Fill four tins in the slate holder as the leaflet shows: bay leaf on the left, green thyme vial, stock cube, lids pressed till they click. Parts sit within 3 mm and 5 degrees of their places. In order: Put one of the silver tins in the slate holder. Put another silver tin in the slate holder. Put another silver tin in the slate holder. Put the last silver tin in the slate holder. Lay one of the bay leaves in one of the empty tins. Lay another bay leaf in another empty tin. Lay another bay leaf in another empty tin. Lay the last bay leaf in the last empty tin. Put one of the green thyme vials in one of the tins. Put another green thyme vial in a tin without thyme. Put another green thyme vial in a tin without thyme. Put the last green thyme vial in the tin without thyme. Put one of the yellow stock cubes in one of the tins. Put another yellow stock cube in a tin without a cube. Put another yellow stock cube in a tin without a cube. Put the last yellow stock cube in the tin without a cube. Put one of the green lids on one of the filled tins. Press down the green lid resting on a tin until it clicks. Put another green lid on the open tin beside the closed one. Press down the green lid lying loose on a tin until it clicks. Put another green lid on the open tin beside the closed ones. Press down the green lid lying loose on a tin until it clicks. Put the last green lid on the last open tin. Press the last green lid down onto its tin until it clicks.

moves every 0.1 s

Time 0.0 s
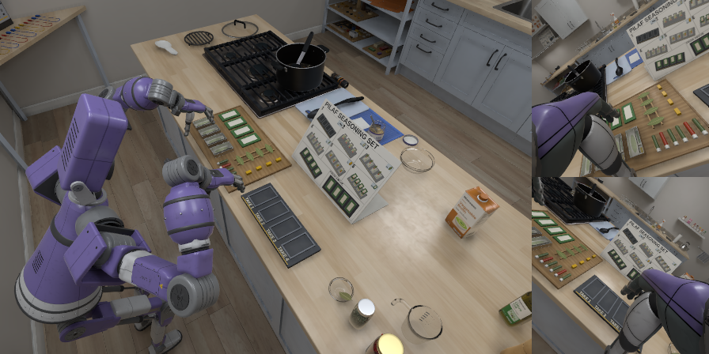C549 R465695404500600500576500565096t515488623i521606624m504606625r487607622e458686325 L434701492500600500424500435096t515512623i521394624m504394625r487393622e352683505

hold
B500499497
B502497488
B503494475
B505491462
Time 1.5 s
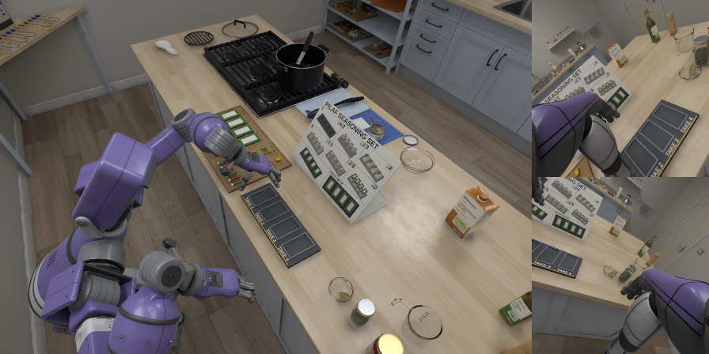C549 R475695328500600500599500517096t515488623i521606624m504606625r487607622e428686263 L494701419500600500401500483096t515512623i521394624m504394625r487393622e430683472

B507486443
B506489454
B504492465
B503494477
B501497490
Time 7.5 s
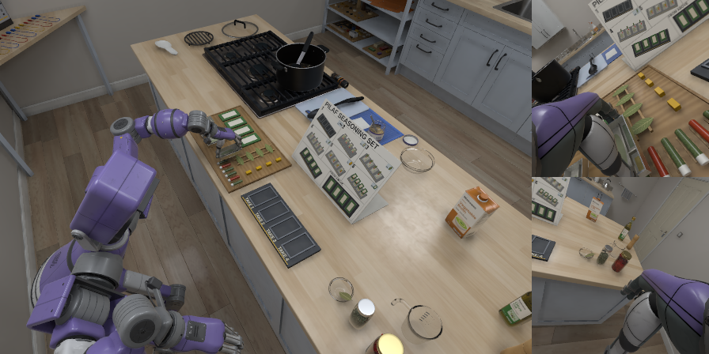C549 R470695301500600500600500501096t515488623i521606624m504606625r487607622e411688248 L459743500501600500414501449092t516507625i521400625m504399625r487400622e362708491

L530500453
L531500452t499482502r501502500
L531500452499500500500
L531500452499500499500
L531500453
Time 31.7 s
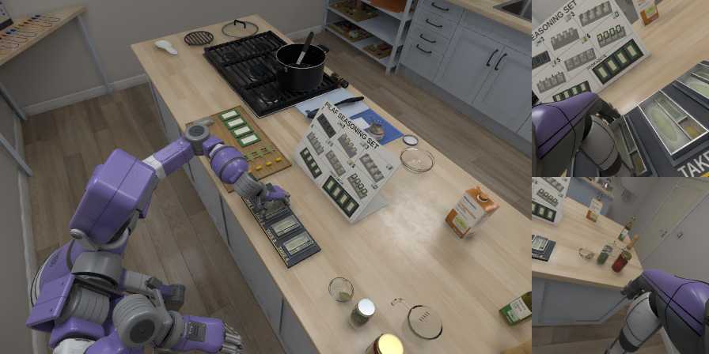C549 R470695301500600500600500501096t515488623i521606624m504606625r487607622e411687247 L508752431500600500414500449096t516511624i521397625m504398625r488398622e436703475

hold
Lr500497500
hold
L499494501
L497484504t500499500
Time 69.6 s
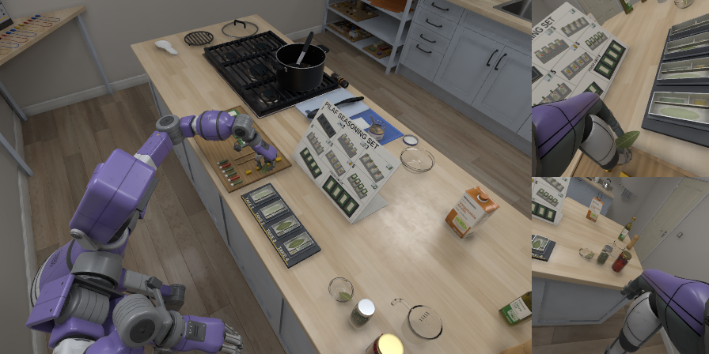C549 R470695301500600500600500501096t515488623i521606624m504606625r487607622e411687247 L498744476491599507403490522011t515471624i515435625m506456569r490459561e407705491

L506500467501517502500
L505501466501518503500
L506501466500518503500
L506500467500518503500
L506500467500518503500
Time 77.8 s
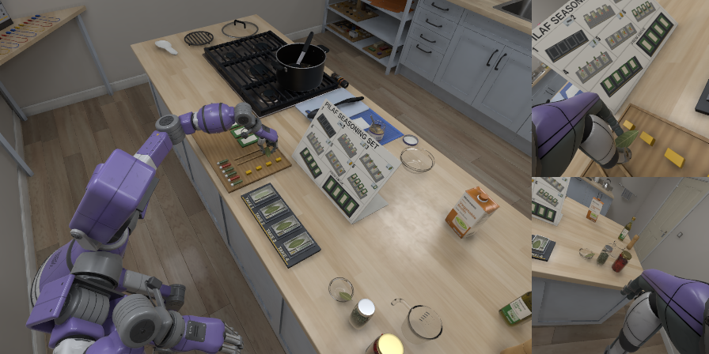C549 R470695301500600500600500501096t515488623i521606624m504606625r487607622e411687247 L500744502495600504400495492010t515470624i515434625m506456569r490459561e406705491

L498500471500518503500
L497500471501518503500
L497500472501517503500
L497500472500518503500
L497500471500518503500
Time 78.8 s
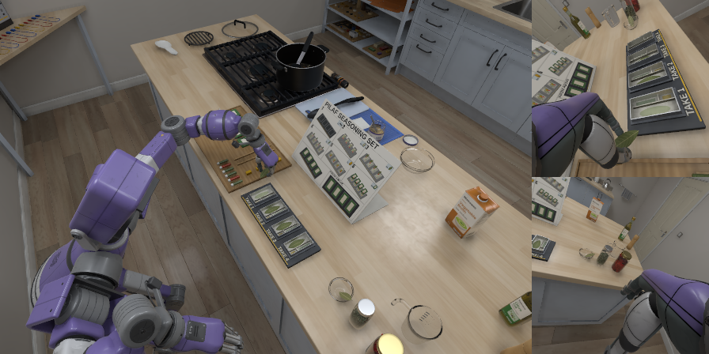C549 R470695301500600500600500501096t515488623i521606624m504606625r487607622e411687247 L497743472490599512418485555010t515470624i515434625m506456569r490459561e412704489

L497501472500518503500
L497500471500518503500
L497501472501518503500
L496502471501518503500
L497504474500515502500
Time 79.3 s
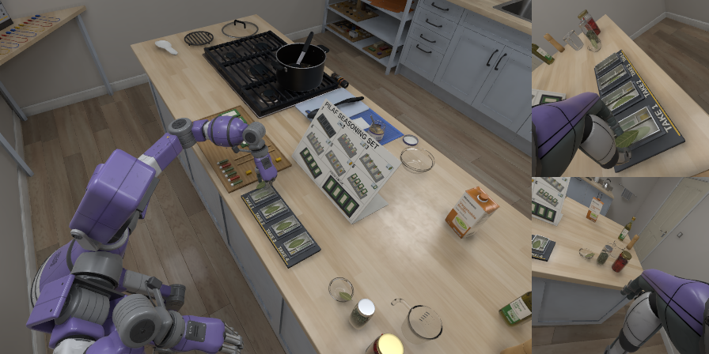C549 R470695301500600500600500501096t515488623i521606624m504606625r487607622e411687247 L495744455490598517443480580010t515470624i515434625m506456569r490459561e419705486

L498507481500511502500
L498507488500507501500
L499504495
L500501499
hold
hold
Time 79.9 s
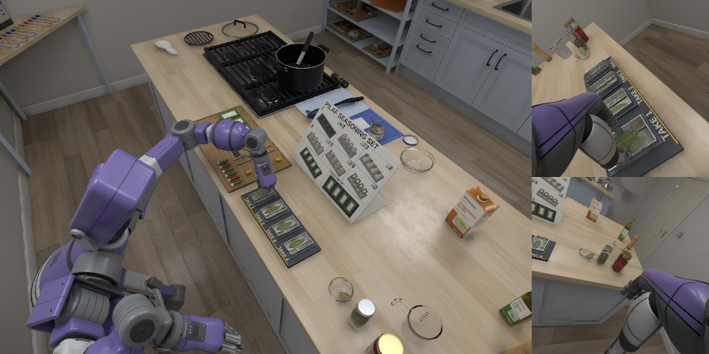C549 R470695301500600500600500501096t515488623i521606624m504606625r487607622e411687247 L495746451490598518450479584010t515470624i515434625m506456569r490459561e421706485

L498504501499501500500
L497507502498503500500
L497507502
L499505501t501497499i501504499
L500503500t500499500i500501500
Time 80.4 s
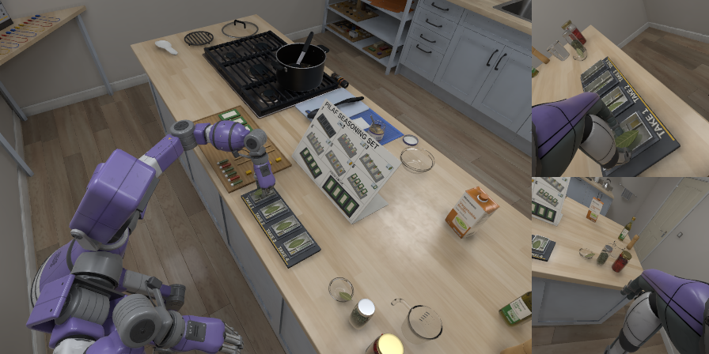C549 R470695301500600500600500501096t515488623i521606624m504606625r487607622e411687247 L494749452490598516453481586010t515470624i515434625m506456569r490459561e420707486

L500502500t500501500i500499500
L500502500t500501500i500498500
Lt500502500i500498500
Lt500502500i500498500
Lt500504500i500497500
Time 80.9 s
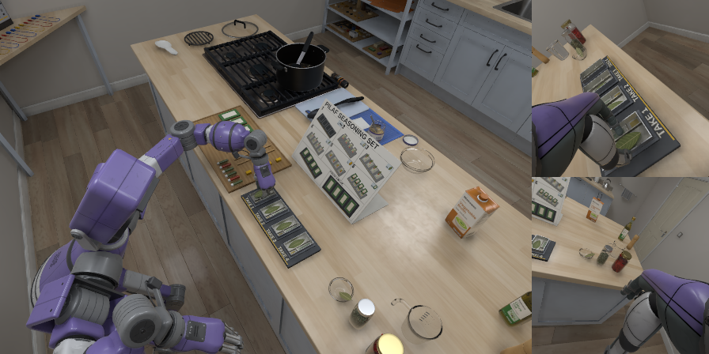C549 R470695301500600500600500501096t515488623i521606624m504606625r487607622e411687247 L494750452490598516453481586013t515472625i515432625m506456569r490459561e420707486

Lt500504500i500499500m500500502r500501502
L500498500i500499500m500501503r500501504
L498493501500497500500t501507500i500494500m500501503
L496487503500494499500t501512500i500489500m500500502r500500503
L494488504500489498500t500513500i500488500m500499503e485494507
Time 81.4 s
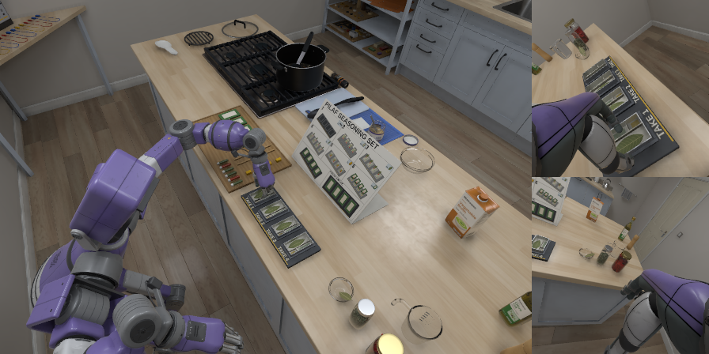C549 R470695301500600500600500501096t515488623i521606624m504606625r487607622e411687247 L493747452490598516449481584026t515482625i515424625m506457572r490460565e419706486

L492491505499484498500e480493509
L490495507499482498500
L490496507499481498500
L490497507499481497500
L490498507499482497500
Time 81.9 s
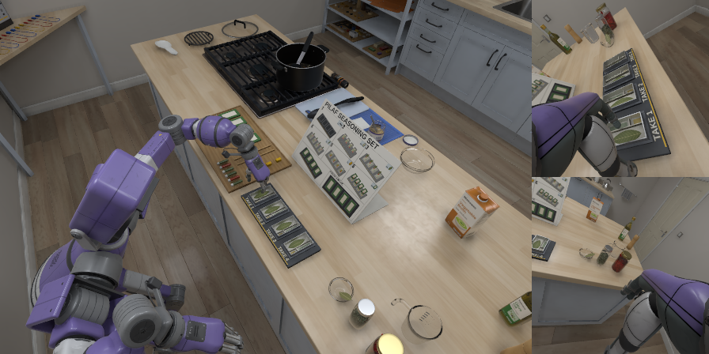C549 R470695301500600500600500501096t515488623i521606624m504606625r487607622e411687247 L488744455490599512424485563039t515490625i515416625m506456574r490460566e408704491

L489499507500483498500
L489499507500483498500
L490499507499482498500
L490500507499482498500
L489500507499482498500
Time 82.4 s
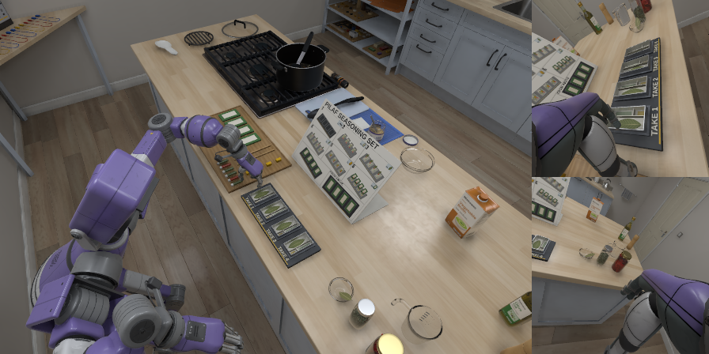C549 R470695301500600500600500501096t515488623i521606624m504606625r487607622e411687247 L483743458491599508408489539039t515490625i515416625m506456574r490460566e398704493

L489500507500482497500
L490500507500482497500
L490500507499482498500
L489500507499482498500
L489501507499482498500
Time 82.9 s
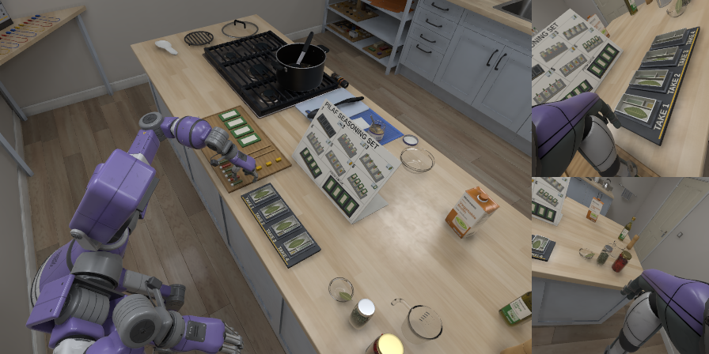C549 R470695301500600500600500501096t515488623i521606624m504606625r487607622e411687247 L478743462494600504400493506039t515490625i515416625m506456574r490460566e389704494

L489502507500481498500
L489502507500482498500
L489502506499482498500
L490502506499482497500
L490504506500482498500
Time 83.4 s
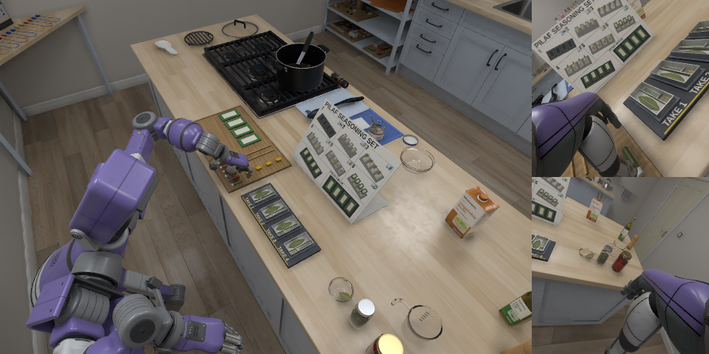C549 R470695301500600500600500501096t515488623i521606624m504606625r487607622e411687247 L472744465497600501404497473039t515490625i515416625m506456574r490460566e383704494

L491506506500482498500
L493509505499485498500
L496510502499490499500
L498507501
hold
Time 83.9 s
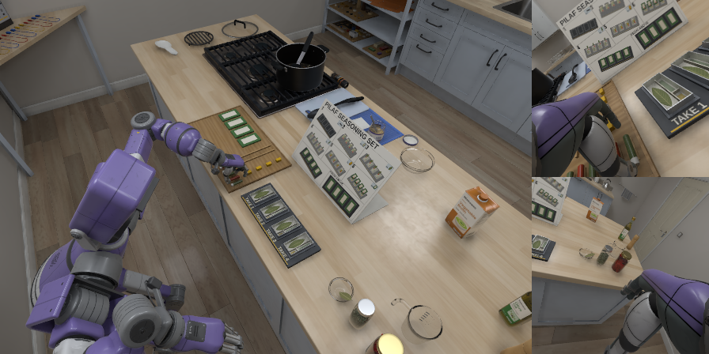C549 R470695301500600500600500501096t515488623i521606624m504606625r487607622e411687247 L468748467500600500414500449039t515490625i515416625m506456574r490460566e382703494

hold
hold
L500506499
L500512499501500500500
L500513499
L500510499t500497500i500503500
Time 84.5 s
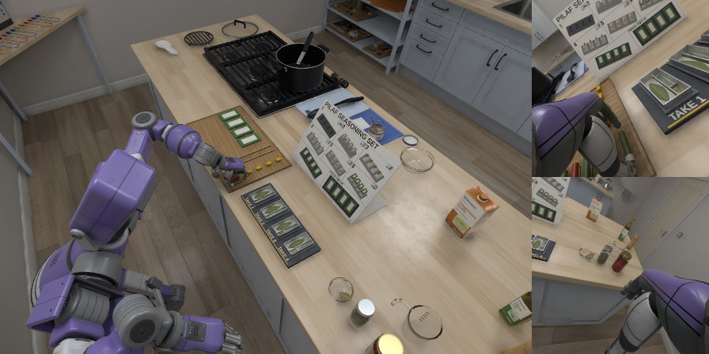C549 R470695301500600500600500501096t515488623i521606624m504606625r487607622e411687247 L468752467500600501414500449039t515490625i515416625m506456574r490460566e382704494

L500506500t500494500i500505500
L500503500i500505500
Lt500496500i500504500
Lt500499500
Lt500496500i500505500m500500497r500500498
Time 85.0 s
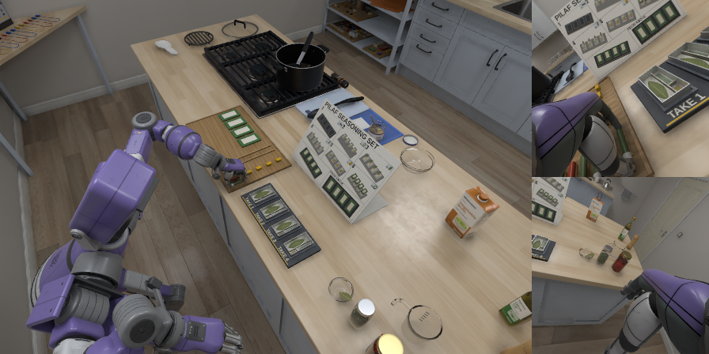C549 R470695301500600500600500501096t515488623i521606624m504606625r487607622e411687247 L468754467500600501414500449032t515486625i515421625m506456574r490460566e382704494

Lr500500497
L500499500t500494499i500506499m500500497r500500497
L501489499t501493499m500500497r500500497
L505478495i501506499m500500497r500500497
L516474482500500499500m500500497
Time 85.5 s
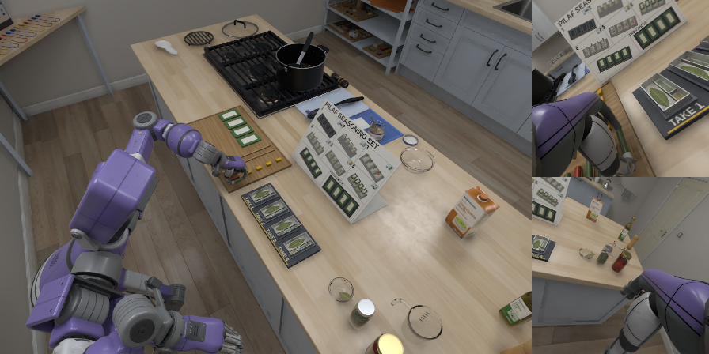C549 R470695301500600500600500501096t515488623i521606624m504606625r487607622e411687247 L470748466500600501414501449031t515485624i515422625m506456569r490459561e383704494

L526480469m500500497r500499498
L533488461501500499500e560503493
L536496457e562502487
L537499456501500498500e562500481
L536501456501500498500
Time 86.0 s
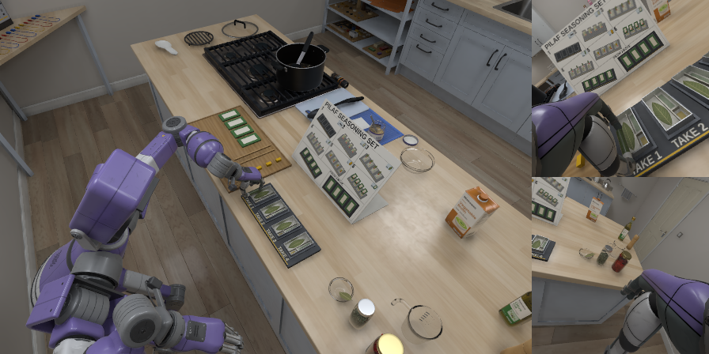C549 R470695301500600500600500501096t515488623i521606624m504606625r487607622e411687247 L488744445502600502414503449031t515485624i515422625m506456566r490458559e412705489

L537500457501500498500
L537500456501500498500
L537500457501500498500
L536500456501500498500
L536500457501500498500e539498460
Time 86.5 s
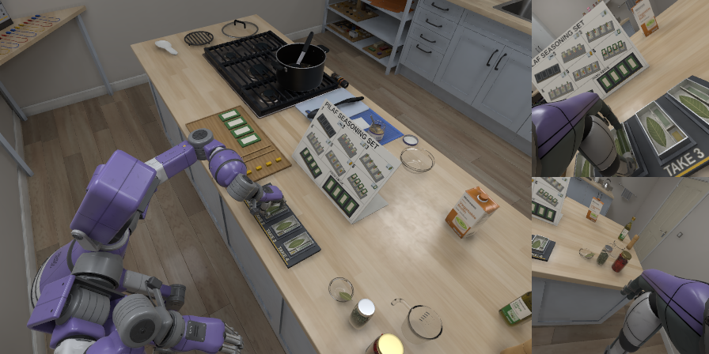C549 R470695301500600500600500501096t515488623i521606624m504606625r487607622e411688248 L508744422505600504414506449031t515485624i515422625m506456566r490458559e439706472

L537501456501501498500e536497457
L537500456501500497500e532497455
L536501457
L535500458500500497500
L532503462
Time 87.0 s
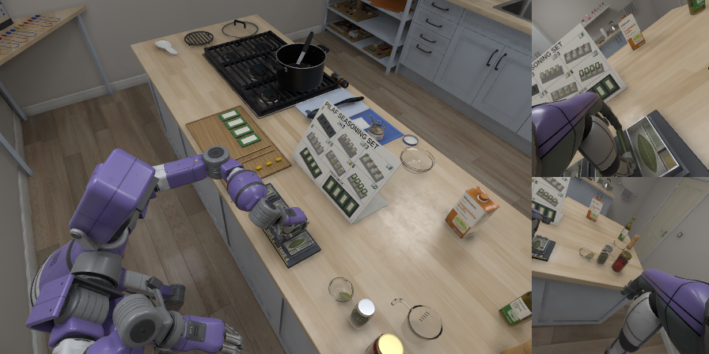C549 R470695301500600500600500501096t515488623i521606624m504606625r487607622e410687247 L527744400508600505414509449031t515485624i515422625m506456566r490458559e456705448

L525505471500501498500
L516507483
L507505493
L502502498500500499500
hold
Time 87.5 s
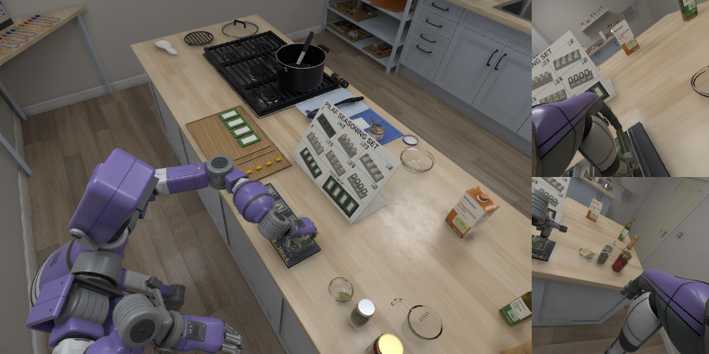C549 R470695301500600500600500501096t515488623i521606624m504606625r487607622e410687247 L533746393509599505414510450031t515485624i515422625m506456566r490458559e460706437

hold
L500504502
L501508502
L501508501
L500505500t500496500i500505500
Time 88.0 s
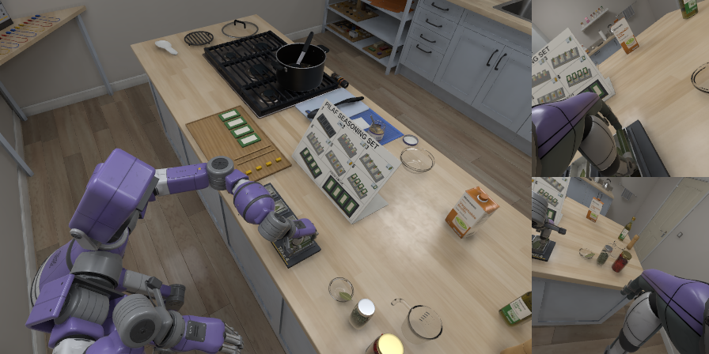C549 R470695301500600500600500501096t515488623i521606624m504606625r487607622e410687247 L533748393509599505414510450031t515485624i515422625m506456566r490458559e460708438

L500503500t500499500i500502500
L500503500t500501500i500499500
Lt500501500
Lt500502500i500498500
Lt500502500i500497500
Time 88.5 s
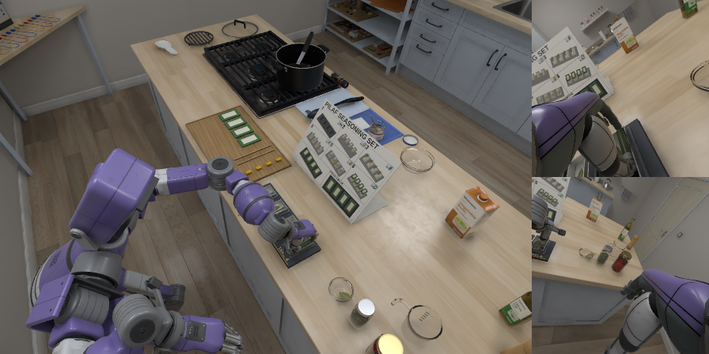C549 R470695301500600500600500501096t515488623i521606624m504606625r487607622e410687247 L533750393509599505414511450034t515487624i515420625m506456566r490458559e460708438

Lt500503500i500496500
Lt500503500m500500503r500501502
Lm500500505r500501504
Lm500500506r500501505
Lm500500504r500500504
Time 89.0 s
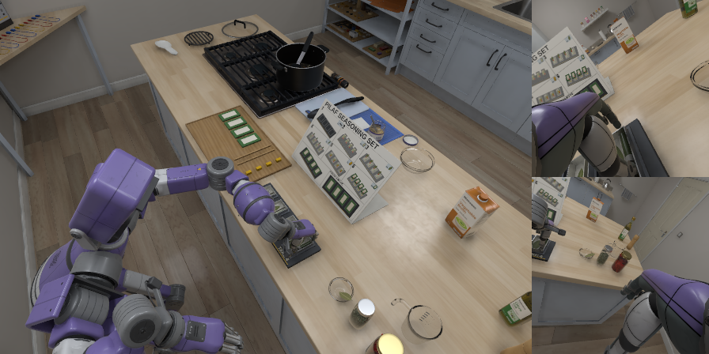C549 R470695301500600500600500501096t515488623i521606624m504606625r487607622e410687247 L533750393509599505414511450039t515490625i515416625m506457571r490460563e460708438

L499498501i500499500m500500503
L496491505e499492506
L491484512500500501500r500500501
L481484525
L471490536499500501500
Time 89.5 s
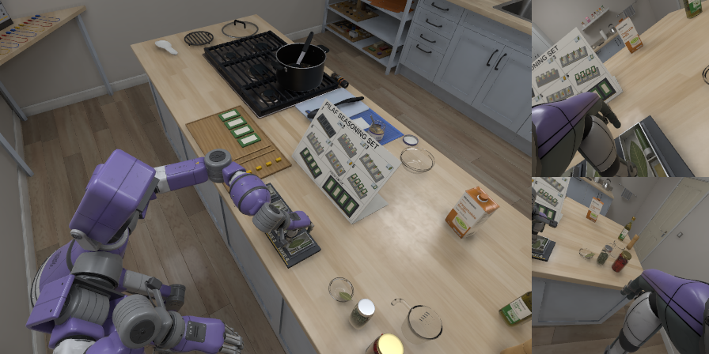C549 R470695301500600500600500501096t515488623i521606624m504606625r487607622e411687247 L529745398508599505414510450040t515491624i515416625m506457574r490460566e458705444

L465496543499500502500
L464499545e473499547
L465500544499500502500e468498547
L465500544e465499544
L463501545499499502500
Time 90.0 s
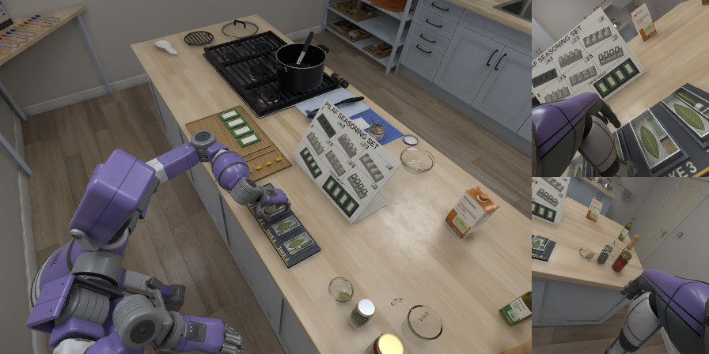C549 R470695301500600500600500501096t515488623i521606624m504606625r487607622e411687247 L508743423507600503414508449040t515491624i515416625m506457574r490460566e442705469

L464500545
L464501545500500503500
L464500544
L464500545499500502500
L465500544499500502500
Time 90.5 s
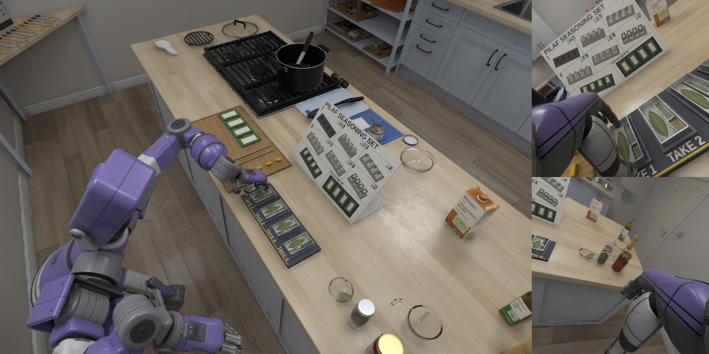C549 R470695301500600500600500501096t515488623i521606624m504606625r487607622e410687247 L489743447504600502414505449040t515491624i515416625m506457574r490460566e417706487

L464501545499500502500
L464500545499500502500
L464500545
L464500544499500502500
L466502542e444499500
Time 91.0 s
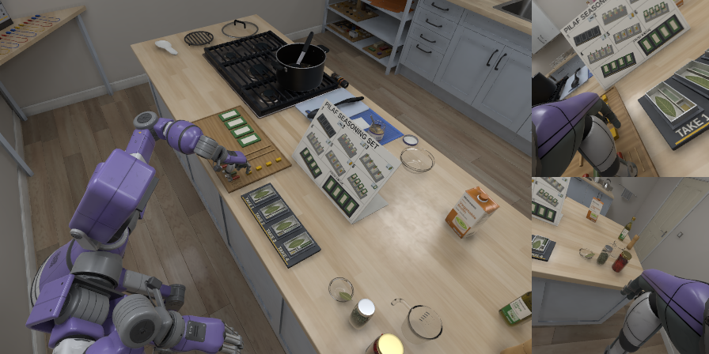C549 R470695301500600500600500501096t515488623i521606624m504606625r487607622e410687247 L469744470501600501414502449040t515491624i515416625m506457574r490460566e384703494

L469506538
L479511527500500501500
L489514514
L496510505
hold
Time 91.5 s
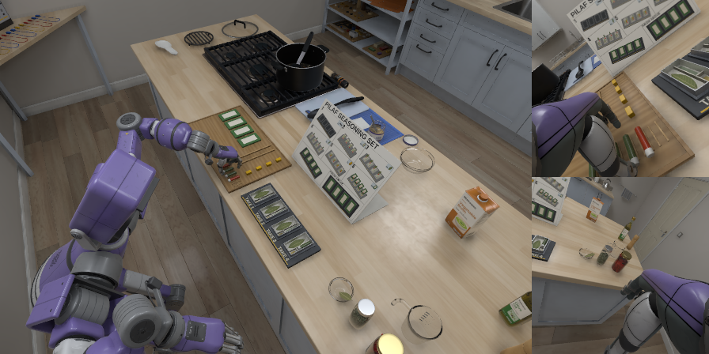C549 R470695301500600500600500501096t515488623i521606624m504606625r487607622e410687247 L461748479500600500414501450040t515491624i515416625m506457574r490460566e368703492

hold
hold
L500506500
L499511500499499501500
L499512500
L500510500t500498500i500503500
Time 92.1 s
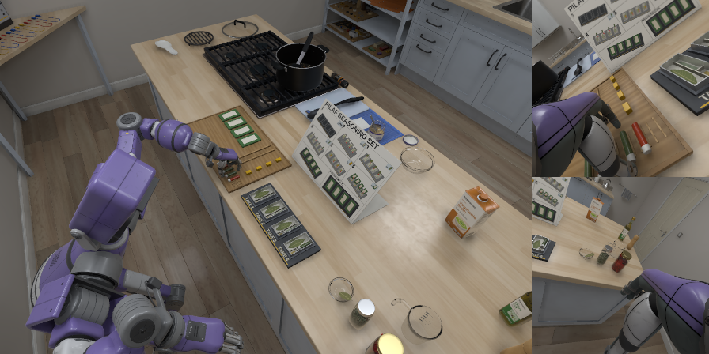C549 R470695301500600500600500501096t515488623i521606624m504606625r487607622e411687247 L461752479499600500414499449040t515491624i515416625m506457574r490460566e368703492

L500507500t500496500i500505500
L500504500t500496500i500505500
Lt500496500i500505500
Lt500497500
Lt500501500i500501500
